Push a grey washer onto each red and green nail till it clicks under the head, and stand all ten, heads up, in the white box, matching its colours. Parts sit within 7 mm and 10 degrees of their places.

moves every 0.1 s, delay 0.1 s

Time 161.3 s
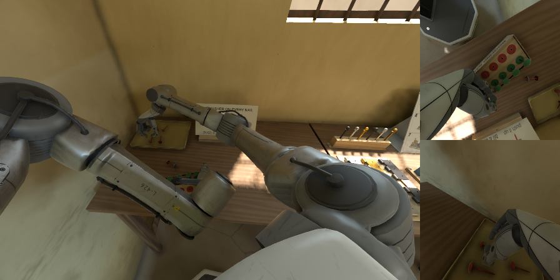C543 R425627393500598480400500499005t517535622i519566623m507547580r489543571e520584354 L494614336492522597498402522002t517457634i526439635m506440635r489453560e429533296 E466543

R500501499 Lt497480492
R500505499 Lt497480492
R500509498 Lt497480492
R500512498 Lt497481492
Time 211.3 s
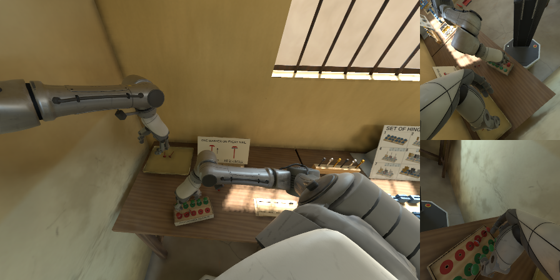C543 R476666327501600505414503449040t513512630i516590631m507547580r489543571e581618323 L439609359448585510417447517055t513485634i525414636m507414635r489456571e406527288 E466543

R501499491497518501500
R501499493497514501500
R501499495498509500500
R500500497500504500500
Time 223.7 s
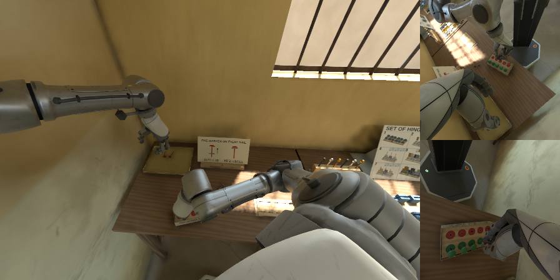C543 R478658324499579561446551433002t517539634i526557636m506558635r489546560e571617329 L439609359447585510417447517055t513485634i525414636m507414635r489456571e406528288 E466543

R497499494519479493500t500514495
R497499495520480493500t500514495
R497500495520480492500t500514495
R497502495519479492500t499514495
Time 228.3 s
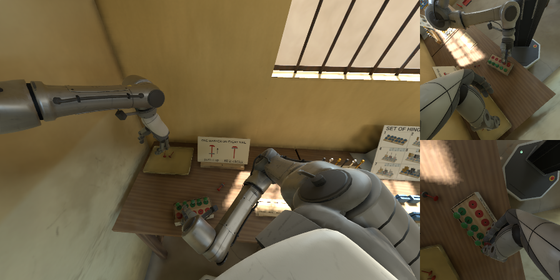C543 R473669321449536578520593470006t516537634i525559636m507560635r489546560e556613338 L439609359448585510417447517055t513485634i525414636m507414635r489456571e406528288 E466543

R498501501487500491500t499494500i500510500m500507500r500498506
R498501501488500492500t500497500i501506500r500498508
R499501500490500494500t500501500r500498507
R502500496494500496500t500502500r500499505
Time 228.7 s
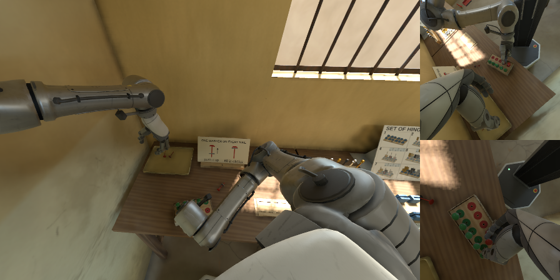C543 R472670322454555570530583454020t515531634i525568636m507567635r489544565e554608342 L439609359448585510417447517055t513485634i525414636m507414635r489456571e407528288 E466543

R505500491r500500503
R507498488t500501500r500500502
R507494488
R506486489
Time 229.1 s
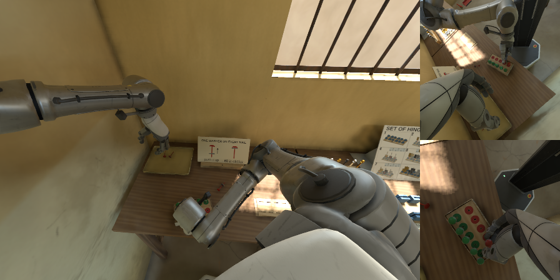C543 R474670319456561566533580449019t516533635i526568636m507568636r489544571e554607342 L440609359448585510417447517055t513485634i525414636m507414635r489456571e407528288 E466543

R505480490
R503480492
R502483495
R501490497
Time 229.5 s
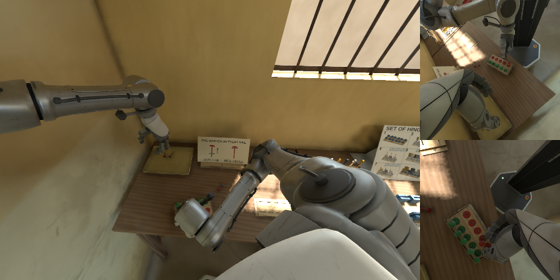C543 R476663315456561566533580449018t516533635i526568636m507568635r489543571e554607343 L439609359448585510417447517055t513485634i525414636m507414635r489456571e406528288 E466543

hold
hold
hold
Rt499496501i500506501m499496497
Rt497483502i498521503m499484484
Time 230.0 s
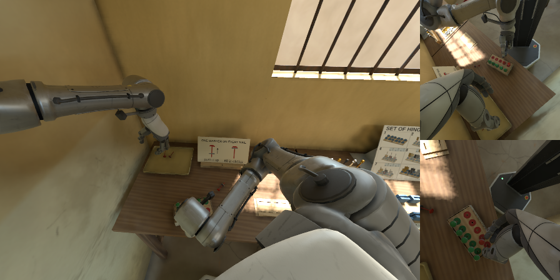C543 R477661315456560567533580449018t516533635i526568636m507568635r489543571e554606343 L439609359448585510417447517055t513485634i525414636m507414635r489456571e406528288 E466543

Rt495468501i495535501m499478464
Rt494463498i495536498m500484453
Rt496472496i494524495m500495463
Ri495511497m501501481
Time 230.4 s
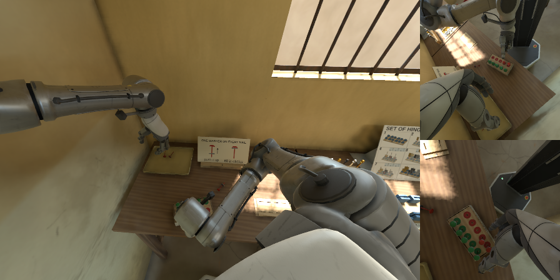C543 R477661315456561567533580449052t511505636i522601638m505546600r489543571e554606343 L439609359448585510417447517055t513485634i525414636m507414635r489456571e406528288 E466543

Ri496505498m501501493
hold
Rt500499500
hold
R500499499500501500500t501505501i500495501
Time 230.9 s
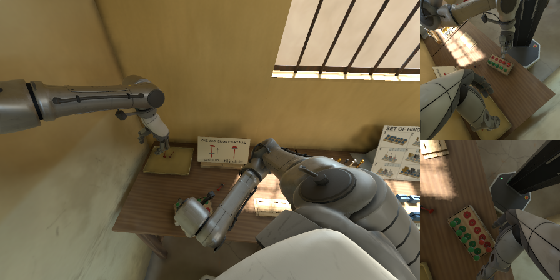C543 R477661315456561567533580449073t509490633i516612634m507547580r489543571e554606343 L439609359448585510417447517055t513485634i525414636m507414635r489456571e406528288 E466543

R500497504498506502500t501509501i500491501
R501494510495512503500t502511501i500489501
R502492517491519505500t502511500i500489500
R501490522489524507500t502511499i500490498
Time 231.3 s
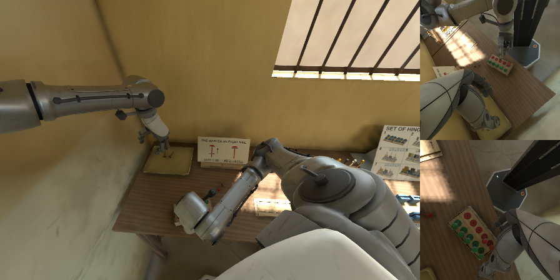C543 R477660317461562568527578444061t510498634i516603635m507547580r489543571e556606344 L439609359448585510417447517055t513485634i525414636m507414635r489456571e407528288 E466543

R501488525489526507500t502511495i500489495
R501487525489526507500t503510492i500490492
R500485525489526507500t503510490i500490490
R500484526489526507500t502510493i500490493
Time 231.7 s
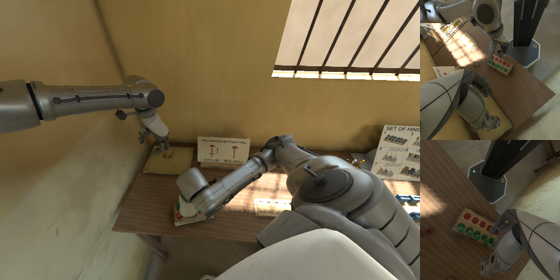C543 R479656329482572567491567426037t513514628i517587629m507547580r489543571e565601345 L439609359448585510417447517055t513485634i525414636m507414635r489456571e406528288 E466543

R500483526489526507500t502510496i501490496
R500481527489525507500i501490499
R499480527489525507500t501505499i501490500
R498479528489525506500i501490500e511491501
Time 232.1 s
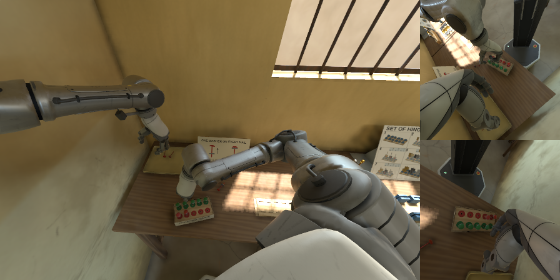C543 R479650339497580559460553425021t515524623i517576624m507547580r489543571e572596346 L439609359448585510417447517055t513485634i525414636m507414635r489456571e406528288 E466543

R497479529489525506500t501503500i501495500e508492501
R497480530489525507500t501505500i501496500
R496481530489526507500t501508500i500498500
R495482531489526507500t501505500
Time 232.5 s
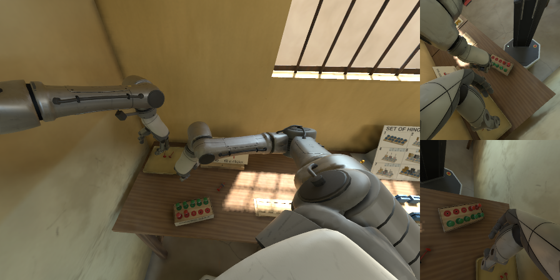C543 R479641353509591541427534441012t516529622i519567624m507547580r489543571e576592346 L439609358448585510417447517055t513485634i525414636m507414635r489456571e406528287 E466543

R493483532490525507500t501505500
R492484533490525507500t500501499i500498499
R491485535489525506500t500504499i501495498m500500498r500501498
R490486536489525506500t500502500i500499500m500501500r500501500
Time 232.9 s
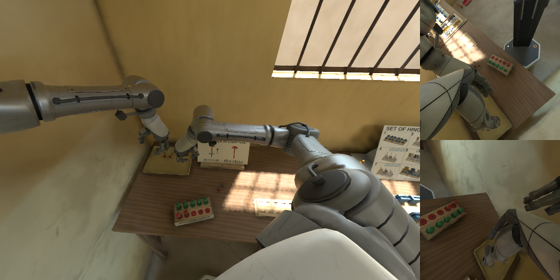C543 R476634366512597521407518469006t517534622i518566623m507547580r489543571e577590347 L439609358448585510417447517055t513485634i525414636m507414635r489456571e406528287 E466543

R487488536490525507500t500502500i500499500
R485490536491524507500t500500501i500502501r500499501
R483493535491522506500
R481495534492520505500
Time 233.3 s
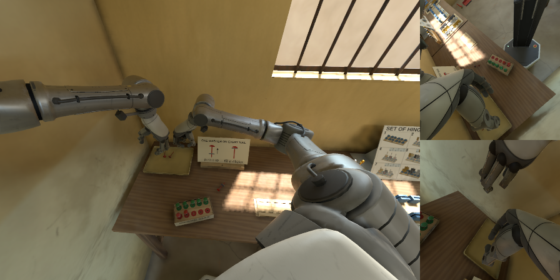C543 R470630382506600501400506502004t517536622i519565623m507547580r489544571e572591348 L439609358448585510417447517055t513485634i525414636m507414635r489456571e406528287 E466543

R479497532493518504500
R477498531494516504500
R474498530496514504500
R473498528497512503500
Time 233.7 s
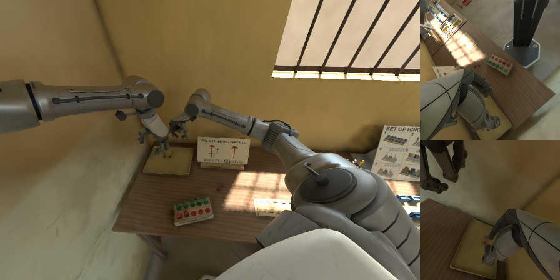C543 R461629396499599488404502527005t517535622i519565624m507548580r489543571e562592351 L439609358447585510417447517055t513485634i525414636m507414635r489456571e406527287 E466543

R470497527497510502500
R468496526498508502500
R466494524499506502500
R465493521500504501500
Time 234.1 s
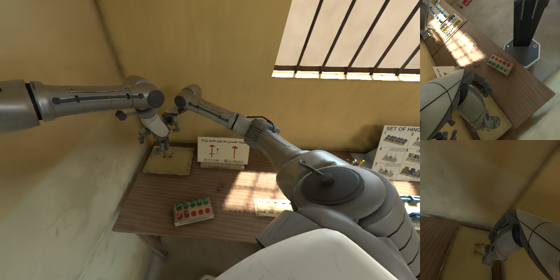C543 R448628408493598482409501541005t517535622i519565624m507548580r489543571e546590353 L439609358447585510417447517055t513485634i525414636m507414635r489456571e406527287 E466543

R471494515501502500500
R480495509
R490496503
hold
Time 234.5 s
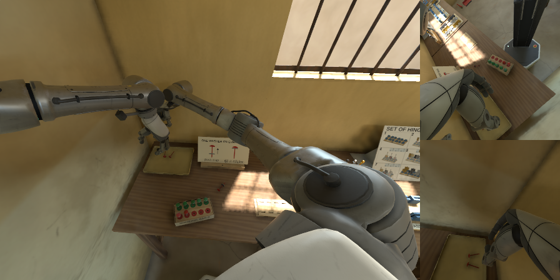C543 R438626414492598482410501543005t517535622i519565624m507548580r489543571e531585355 L440609358448585510417447517055t513485634i525414636m507414635r489456571e407527287 E466543

R500499498
hold
hold
R499501497e495501500 L499501498e504504502
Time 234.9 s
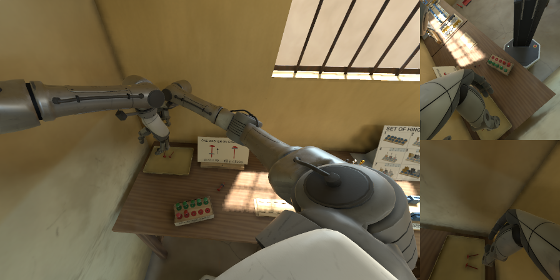C543 R437626415492598483410500543005t517535622i519565624m507548580r489543571e529584355 L440609358447585510417447517055t513485634i525414636m507414635r489456571e406527287 E466543

R500506497e495506500 L499506498e504508502
R501511498e495511500 L500511498e503515502
R500516498e494516500 L500516498e502521502
R500520498e494520500 L500521498e502526502
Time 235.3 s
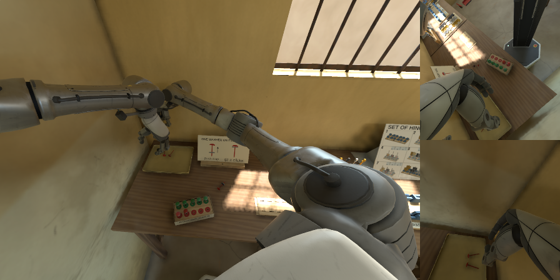C543 R437626415492598483410500543005t517535622i519565624m507548580r489543571e530584355 L440609358448585510417447517055t513485634i525414636m507414635r489456571e407526287 E466543

R500525498e494522499 L499525499e502529502
R500525498e494522499 L499525498e502529502
R500522498e494521499 L500523498e502527502
R500520498e494520500 L500520498e502525502
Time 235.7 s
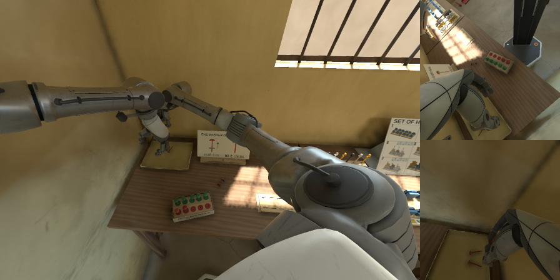C543 R437628414492598483410500543005t517535622i519565624m507548580r489543571e530584355 L440610358448585510417447517055t513485634i525414636m507414635r489456571e407526287 E466543

R500519498e494519500 L500519498e503524502
R500520498e494520500 L500520498e502525502
R500520498e495520500 L500521498e502526502
R500521498e495520500 L499522498e502526502
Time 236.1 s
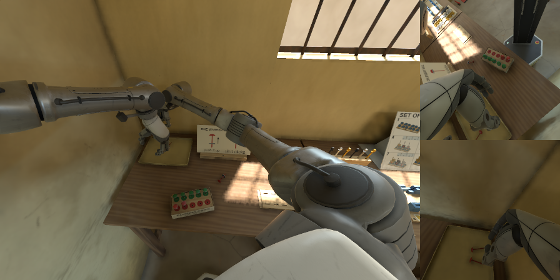C543 R437628415492598483410500543005t517535622i519565624m507548580r489543571e529584355 L440610358448585510417447517055t513485634i525414636m507414635r489456571e407526288 E466543

R500519498e495520500 L499520498e502525502
R500519498e495520500 L500519498e502525502
R500520498e495520500 L500520498e502525502
R501520498e495520500 L500520498e502525502
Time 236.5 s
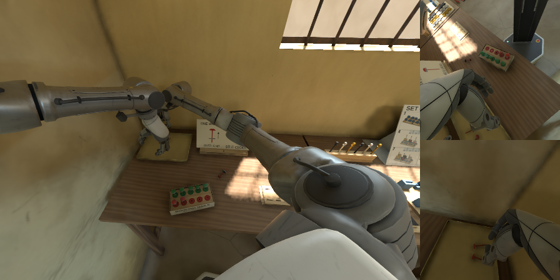C543 R437627415492598483410500543005t517535622i519565624m507548580r489543571e529584355 L440610358448585510417447517055t513485634i525414636m507414635r489456571e407526287 E466543

R500519498e494520500 L500520498e502525502
R500520498e494520500 L500520498e502525502
R500520498e494520500 L500520498e502525502
R500519499e495519500 L500519498e502525502
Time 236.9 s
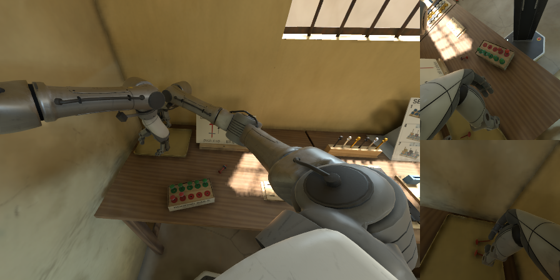C543 R437627415492598483410500543005t517535622i519565624m507548580r489543571e529585355 L440610358447585510417447517055t513485634i525414636m507414635r489456571e407527288 E466543

R500520499e495520500 L500521498e502526502
R500520498e495521500 L499520499e502525502
R500517498e496520500 L499517499e502523501
R500511498e496515501 L500511498e502518501
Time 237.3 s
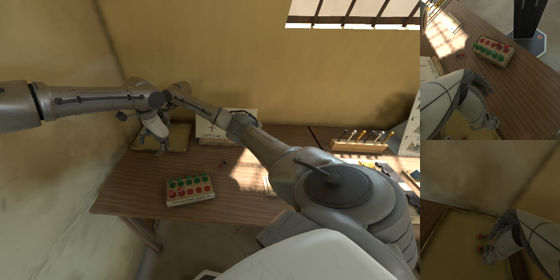C543 R437627415492598483410500543005t517535622i519565624m507548580r489543571e529585355 L440610358448585510417447517055t513485634i525414636m507414635r489456571e407527288 E466543

R500505498 L500506498
hold
hold
hold
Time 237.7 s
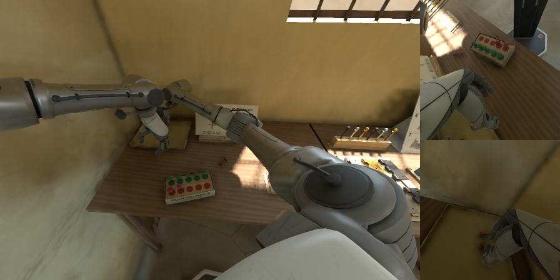C543 R437626415492598483410500543005t517535622i519565624m507548580r489543571e529584355 L439608358448585510417447517055t513485634i525414636m507414635r489456571e407526287 E466543

hold
hold
Le499509501
Le494521501
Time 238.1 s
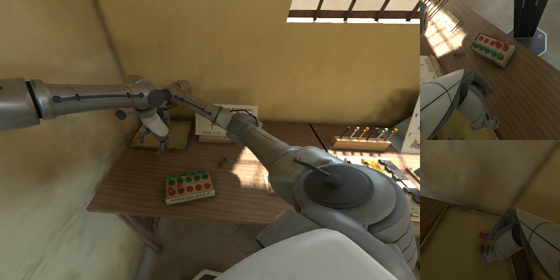C543 R437626415492598483410500543005t517535622i519565624m507548580r489543571e529584355 L439609358447585510417447517055t513485634i525414636m507414635r489456571e407526287 E466543

L500500498e491533501
L500500498e492536501
Le495534501
L500499498
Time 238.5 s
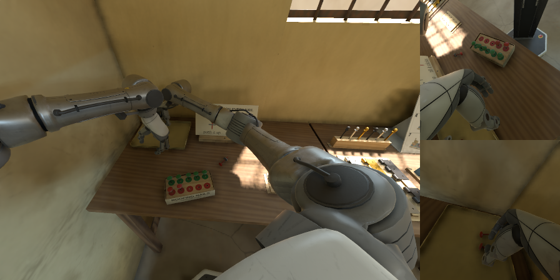C543 R437626415492598483410500543005t517535622i519565624m507548580r489543571e529584355 L440608358448585510417447517055t513485634i525414636m507414635r489456571e403537287 E466543

R501499498 Le501511501
hold
hold
hold
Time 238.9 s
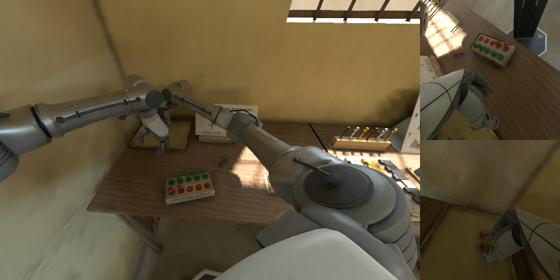C543 R437626415492598483410500543005t517535622i519565624m507548580r489543571e530584355 L440609358448585510417447517055t513485634i525414636m507414635r489456571e402542287 E466543

R500503498
R500508498
R500513498
R500515498
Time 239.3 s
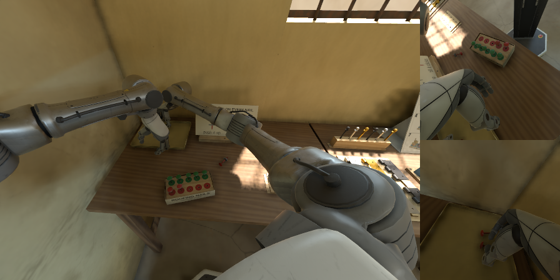C543 R437628415492598483410500543005t517535622i519565624m507548580r489543571e529585355 L440609358447585510417447517055t513485634i525414636m507414635r489456571e402542287 E466543

R500512498
R500507498
hold
R500500498
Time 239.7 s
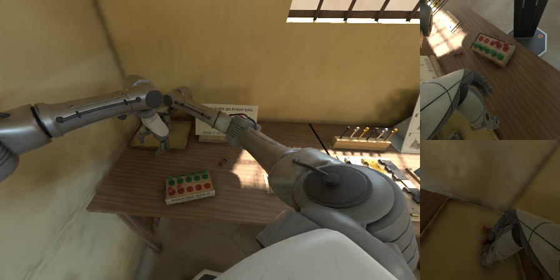C543 R437633415492598483410500543005t517535622i519565624m507548580r489543571e529587354 L440609358448585510417447517055t513485634i525414636m507414635r489456571e402542287 E466543

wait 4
R500498498
hold
hold
hold
Rt501504500i500497500
Rt501505500i500495500
Rt501505500
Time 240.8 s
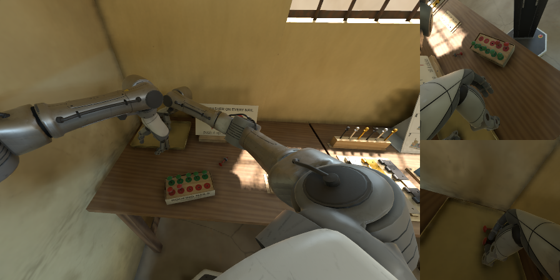C543 R437633415492598483410500543002t517537622i519564624m507548580r489543571e529587354 L440609358448585510417447517055t513485634i525414636m507414635r489456571e402542287 E466543

Rt501505500i500495500
Rt501505500i501495500
Rt501505500i501495500
R500498498t500502499i500499499
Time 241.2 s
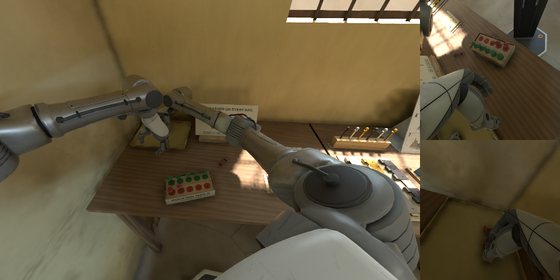C543 R437633415492598483410500543000t518543623i519559624m507548580r489543571e529587354 L440609358447585510417447517055t513485634i525414636m507414635r489456571e402542287 E466543

Rt500504498i500497498m500499498r500501498
R500498498t500504498i500496497m500500496r500500497
R500497498t500504498i501495498r500500497
Rt500504499m500500497r500500497
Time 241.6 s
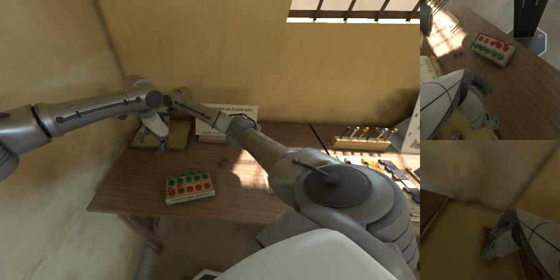C543 R437633414492598483410500543000t519544622i520557623m507547577r489544569e529587354 L440609358447585510417447517055t513485634i525414636m507414635r489456571e402542287 E466543

R500497498t500504499m500500497r500500497
R500496498i500497499m500500497r500500497
R500494498m500500497r500500497
R500491499t500504498m500500497r500501497
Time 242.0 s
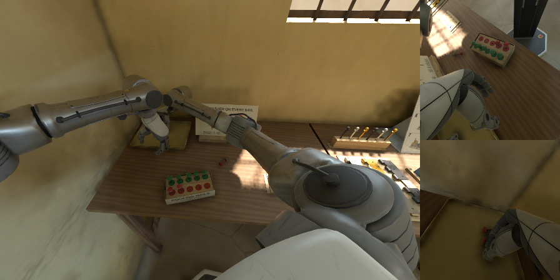C543 R437632414492598483410500543000t519545622i520556623m507548574r489543566e529587354 L440609358448585510417447517055t513485634i525414636m507414635r489456571e402542287 E466543

R500487499
R500486498t500504498m500501497r500501498
R500488498
R501492498
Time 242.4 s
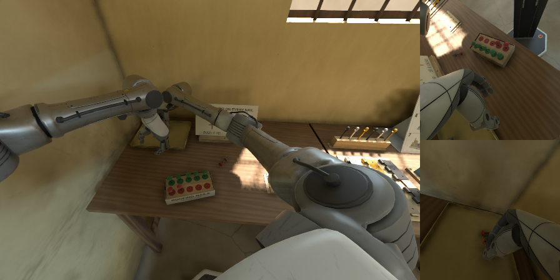C543 R437628414492598483410500543000t519544622i520556623m507548571r489544563e529586355 L440609358448585510417447517055t513485634i525414636m507414635r489456571e402542287 E466543

R500495498
hold
hold
hold
R508499493 Lt500501500i500499500m500498500
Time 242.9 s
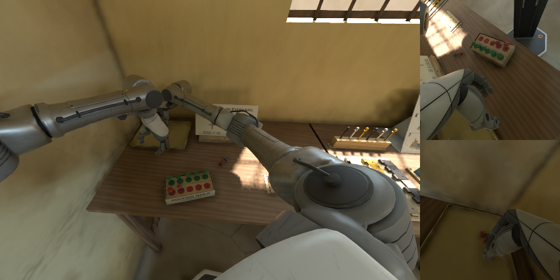C543 R437626414492598483410500543000t519544622i520556623m507549569r489545562e530585355 L440609358447585510417447517055t513485634i525414636m507414635r489456571e402542287 E466543

R518498486500499501500
R532497477499498501500 Lm500499500
R544496470499497500500 Lt500501500i500499500
R550496465498497500500
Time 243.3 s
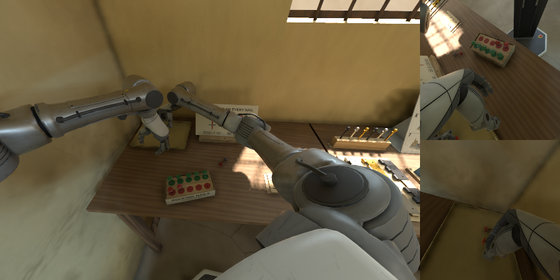C543 R442626411492598483409500542000t519544622i520556623m507549569r489545562e540589354 L440609358448585510417447517056t513485634i525413636m507412635r489456571e402542287 E466543

R551495464498497500500
R551496464498496500500
R551496464498496500500 L500499499
R551496465497496500500 L509499499501496498500
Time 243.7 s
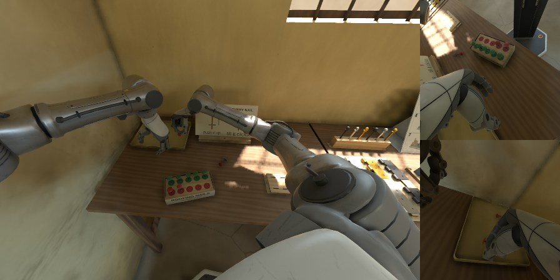C543 R463625397492598482408500539000t519544622i520556623m507549569r489545562e566593349 L439609358448585510417447517057t513486634i526412636m507412635r489456571e402542287 E466543

R552496465497497500500 L520499499502491495500
R551497465498497500500 L537499499503484492500
R552497465498496500500 L550499499504479489500
R552498465498496500500 L558499499505476487500
